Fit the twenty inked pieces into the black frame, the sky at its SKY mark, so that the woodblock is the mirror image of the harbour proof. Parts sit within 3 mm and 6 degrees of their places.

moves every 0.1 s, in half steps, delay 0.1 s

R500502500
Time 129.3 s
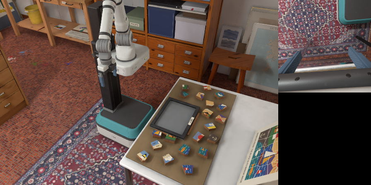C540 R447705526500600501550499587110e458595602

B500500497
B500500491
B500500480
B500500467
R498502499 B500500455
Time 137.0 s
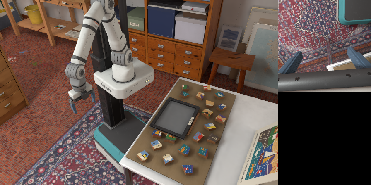C540 R424707469500600501567499574098e452595540

R595528493500472500460
R608530492500470500463
R612532491499468498500
R612532493499468498500
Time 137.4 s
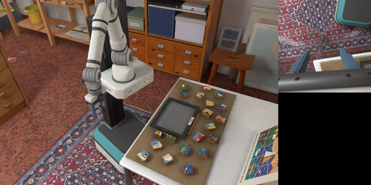C540 R446713468500600501550499587062e458595538

R612532493501468498500
R612534491500466500500
R612534491499466498500
R612532491499468498500
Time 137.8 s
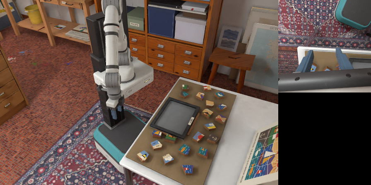C540 R469719466499600501527499596052e465597533

R612532491499468498500
R615532490501466498500
R614532492501466498500
R612532491498468499500
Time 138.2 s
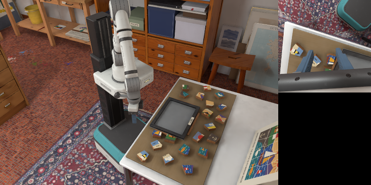C540 R493726465500600501503499600052e475600526

R612532491498468499500
R612532491501468498500
R612532491501468498500
R612532491501466498500
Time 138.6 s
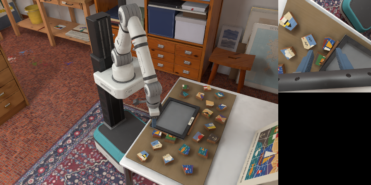C540 R517732463499600501480499598052e488606520

R614532492499466498500
R612532491499468498500
R612532491498468499500
R612532491500468500500
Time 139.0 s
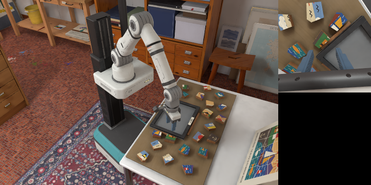C540 R544739462499600500454500589052e502615515

R612532491501466498500
R610532491501468498500
R602528492499472498500
R586526495498474499500
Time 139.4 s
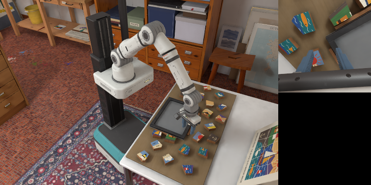C540 R564745460499600500437500578052e516627512

R561518496498482499500
R536512497501490498500
R517506498501494498500
hold
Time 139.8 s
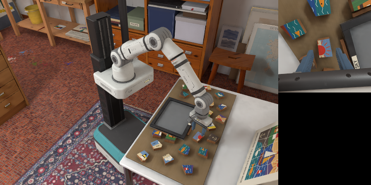C540 R573748460500600500430500571052e521632511

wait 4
R498502499
hold
hold
hold
R503516505500502500500
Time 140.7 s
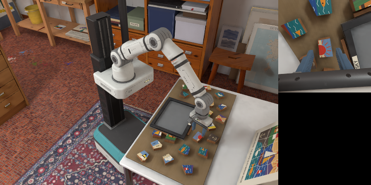C540 R573748459500600500430500571052e521632511

R508530510500506500500
R509536513500506500500
R508536510500504500500
R504542507
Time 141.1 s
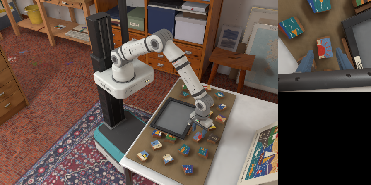C540 R574753461500600500432500573052e523635511

R503548503
R502534501
hold
hold
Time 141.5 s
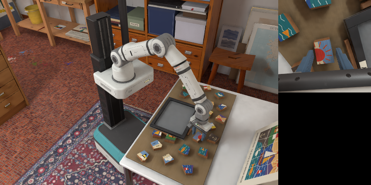C540 R575761462500600500432500574052e525639509

R500500500500502500476
hold
hold
hold
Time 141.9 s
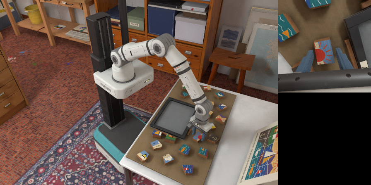C540 R575760462500600500433500574045e525639509

hold
hold
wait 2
R500478500
R499454502
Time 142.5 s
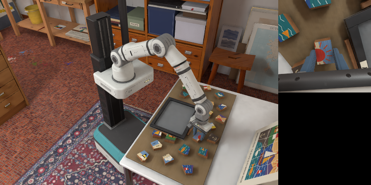C540 R575760462500600500433500574039e525638510

R499434504500504500500
R497434510502512501500
R499456518502528501500
R498482531500546500500
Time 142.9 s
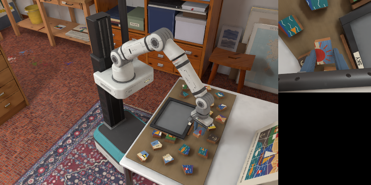C540 R574746464500600501441499581039e521630514

R499498543500566500500
R496500553500582500500
R497502557502588501500
R499502558502590501500
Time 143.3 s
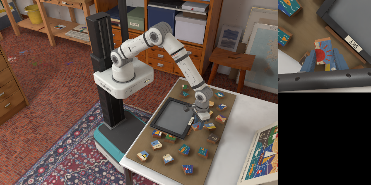C540 R574746474500600500492500600039e521626519

R499502558502590501500
R496502559500592500500
R496502559500592500500
R497502557500590500500
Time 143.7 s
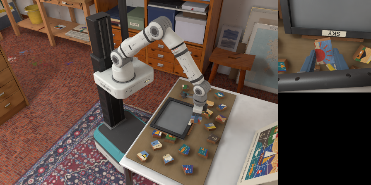C540 R573746487499600500556500583039e521621526

R497502557502590499500
R497502557502592499500
R498502560502592501500
R499502558500590500500
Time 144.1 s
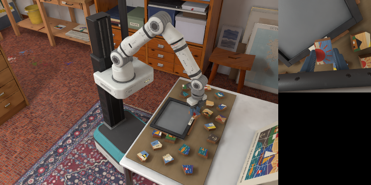C540 R573746497500600501593500538039e521618532

R497502557500590500500
R497500557500590500500
R498502553502582501500
R498502545502570501500
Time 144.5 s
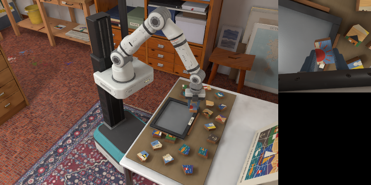C540 R572746511499600500594501467039e521615538

R498502531500552500500
R499502520500532500500
R499502510500514500500
hold
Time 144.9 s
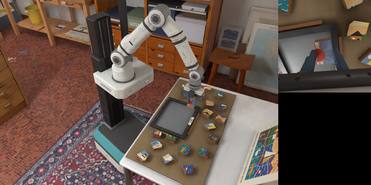C540 R572746515499600500583501444039e521614540

hold
R501512498
R501524498502502501500
R502534499
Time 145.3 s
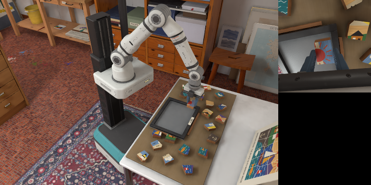C540 R572748515499600501582501443039e523615540

R502536499
R500534500
R500530500
R502528501
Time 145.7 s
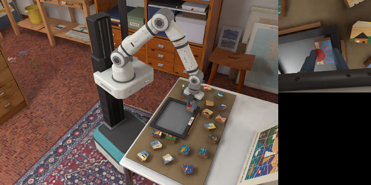C540 R572755515499600501582502443039e527619538

R504524501
R504518501
R504512499
R502508499
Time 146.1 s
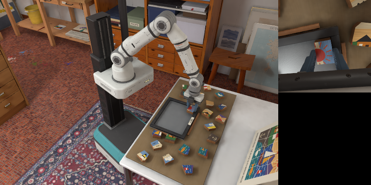C540 R573758515499600501582502443039e529622537

R500504500
hold
hold
R500502500500500500510
R500502500500500500508
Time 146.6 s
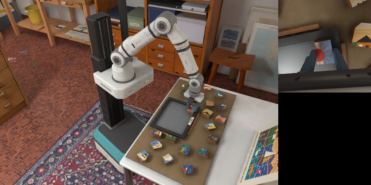C540 R573759515499600501582501443044e529622537

hold
hold
hold
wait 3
R500486500
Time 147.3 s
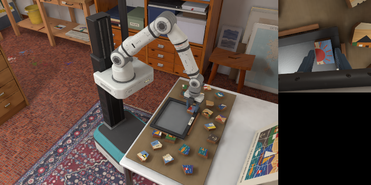C540 R573759515499600501582501443047e529622537

R502470501
R509458496
R521458491500498500518
R545470479
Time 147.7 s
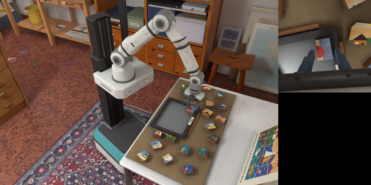C540 R575752515499600501582501443047e526618538

R564488472
R583502462500498500500
R594508459
R597510456500498500500
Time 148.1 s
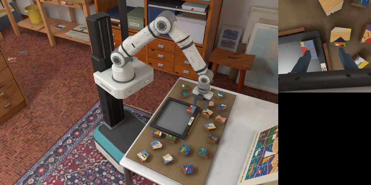C540 R589749508499600501583501444065e533626535

R596514458498498499500
R587514462
R575514467499498498500
R552512475
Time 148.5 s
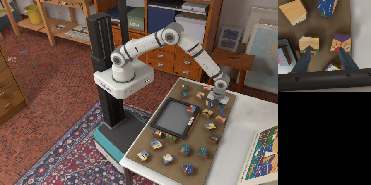C540 R611752499499600501584501445065e542641532

R531510486
R514504494
hold
hold
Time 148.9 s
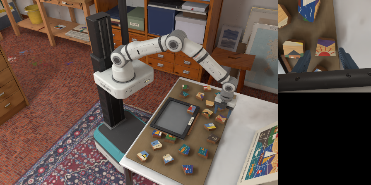C540 R615753497499600501584501445065e544645531

hold
R500518500500498500500
R502534501
R500540500500498500500
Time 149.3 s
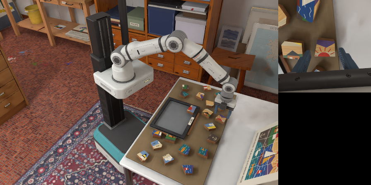C540 R615756497499600501584501446065e545647530

R500534500
R500520500
R500510500
hold
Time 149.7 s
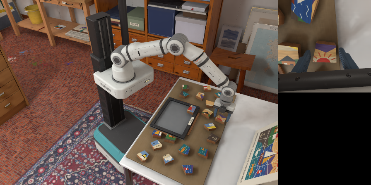C540 R615761497500600500585501447065e546650530

R498500501500500500476
hold
hold
R500502500
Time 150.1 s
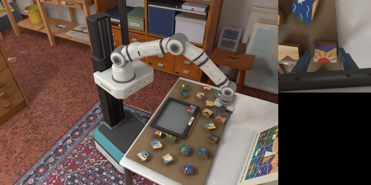C540 R615760497500600500585501447056e546650530

hold
hold
hold
hold
R500484500
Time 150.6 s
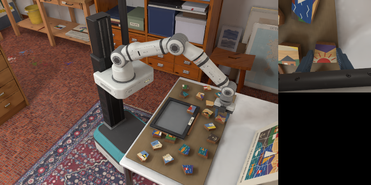C540 R615760497500600500585501447053e546650530

R499464502
R495446503500496500500
R486444506500488500500
R467462516500470500500
